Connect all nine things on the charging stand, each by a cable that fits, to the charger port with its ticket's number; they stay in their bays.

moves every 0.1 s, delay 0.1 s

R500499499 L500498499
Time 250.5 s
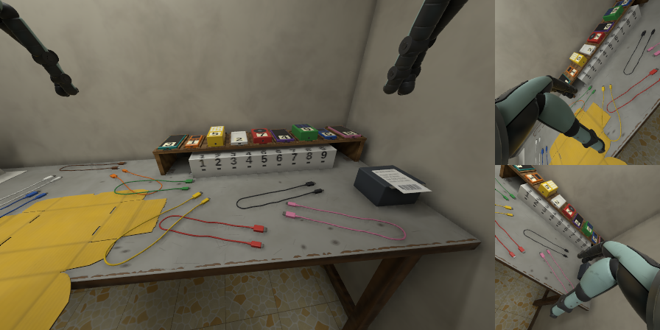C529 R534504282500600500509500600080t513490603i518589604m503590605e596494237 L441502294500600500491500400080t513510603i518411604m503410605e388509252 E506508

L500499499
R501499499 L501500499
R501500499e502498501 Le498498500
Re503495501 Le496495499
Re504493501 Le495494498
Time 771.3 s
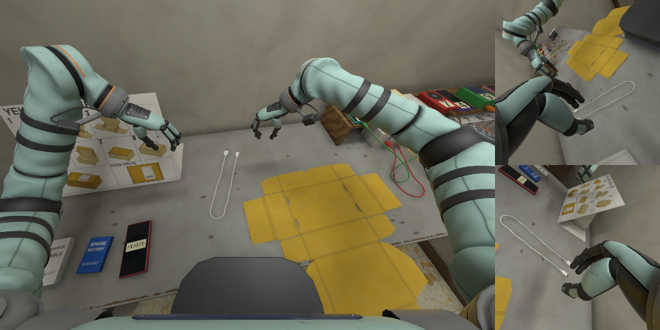C554 R511591343500600499402500521026t513520604i520559605m506559605e593559300 L446578320499600500401499489030t512482604i520440605m505439605e389581277 E500548

R469520526501498500500 L510494504500508500500
R470522525501498501500 L510495504500508499500
R473527522502499501500 L511495504500509499500
R478531518502499500500 L511494503501508500500
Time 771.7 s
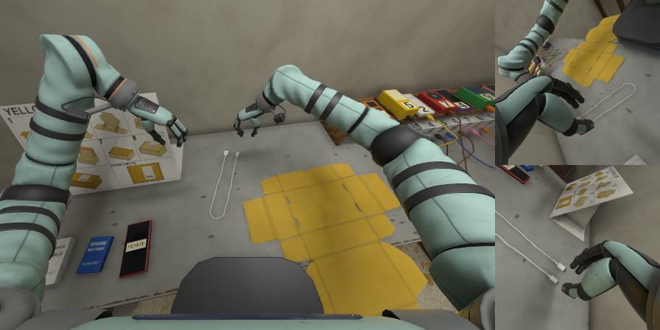C554 R497601355500600499401500517026t513520604i520559605m506559605e574564306 L451576322500600500400500502030t512482604i520440605m505439605e393579283 E500548

R484529513 L509495502501507500500
R489523509502499500500 L507496502500505500500
R495512504 L505496500500503500500e507500506
R499503500
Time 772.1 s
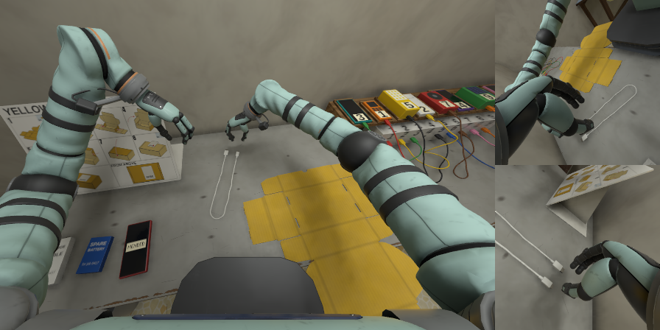C554 R489614362500600500401500515026t513520604i520559605m506559605e560569306 L454575324500600500401500513030t512482604i520440605m505439605e396576287 E500548

hold
hold
R501505496500500501500
R500512494499500501500
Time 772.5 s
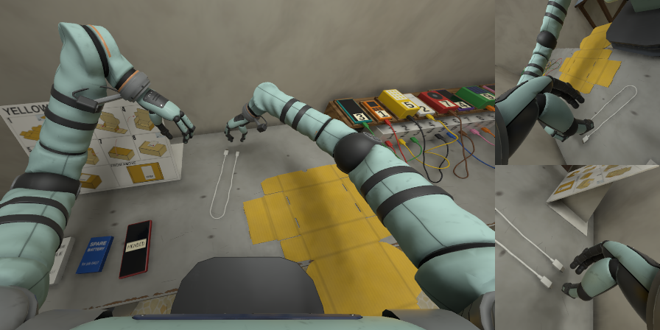C554 R488615362500600501401500515026t513520604i520559605m506559605e559570306 L455574324500600500401500514030t512482604i520440605m505439605e397576287 E500548

R500518493
R500521492
R499520492
R500516494
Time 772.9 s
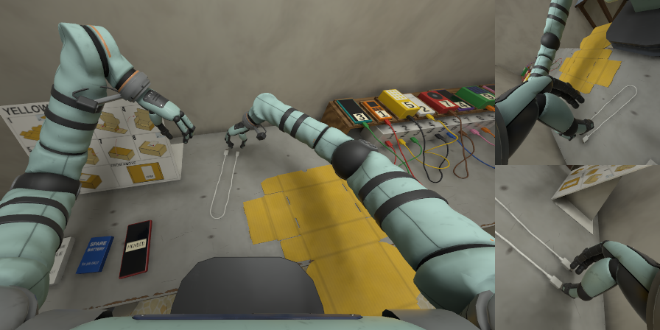C554 R488623360500600500401500515026t513520604i520559605m506559605e559574304 L455574324500600500401500514030t512482604i520440605m505439605e397576287 E500548

R501513495
R500510497
R501507499
R501505499
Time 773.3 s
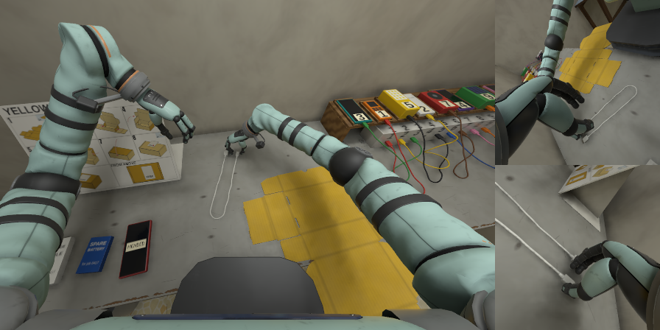C554 R487630358499600500401499515026t513520604i520559605m506559605e558578303 L455574324500600500401500514030t512482604i520440605m505439605e397576287 E500548

R501502498
hold
hold
Rt500502500i500498500m500497500
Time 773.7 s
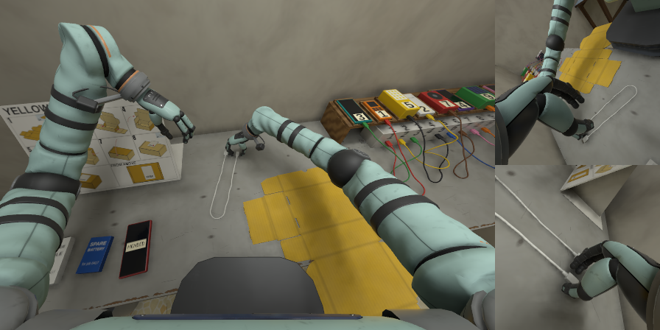C554 R488631358500600500401500515026t513520604i520559605m506559605e558579303 L455574324500600500401500514030t512482604i520440605m505439605e397576287 E500548

Rt500504500i500495500m500495500
Rm500495500
Rt500503500i500495500m500495500
Rt500503500i500495500m500495500
Ri500495500m500495500
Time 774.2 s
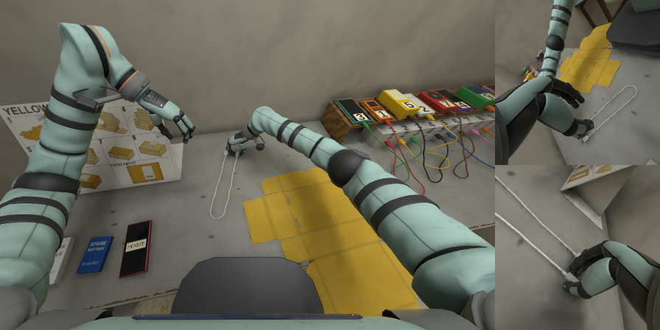C554 R488631359500600500401500515017t513524604i520554605m506553605e558579303 L455574324500600500401500514030t512482604i520440605m505439605e397576287 E500548

Rt500503500i500495500m500495500
Rt499503500i500495500m500495500
Rt499499500i500494500m500499500
Rt500505499i499498499m500497498
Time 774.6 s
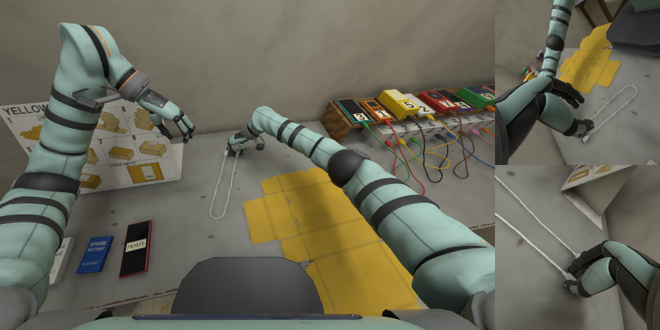C554 R487631359499600500401500515010t513525605i520548606m506548606e558578303 L455574324500600500401500514030t512482604i520440605m505439605e397576287 E500548

Rt501512497i499496498m499495497
Rt502518494i498495497m499493496 L501499499
hold
Ri498492497m499492497
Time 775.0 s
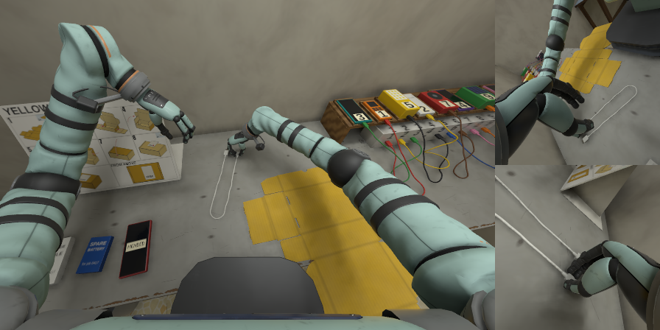C554 R488631359500600500401500515008t513526604i520547605m505547605e558578303 L455574324500600500401500514030t512482604i520440605m505439605e397576287 E500548

hold
Ri499491497m500491496
hold
R501497499 L502500501
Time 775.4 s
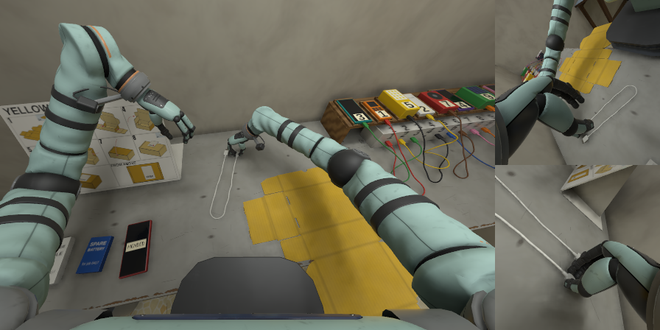C554 R488631359500600500401500515008t513527604i520548605m505547605e558578303 L455574324500600500401500514030t512482604i520440605m505439605e397576287 E500548

R501490499 L506506509
R502481498501501499500 L512513518
R508476494 L517521528
R515476489500500500500t501507498i499496499 L521526535e538516514
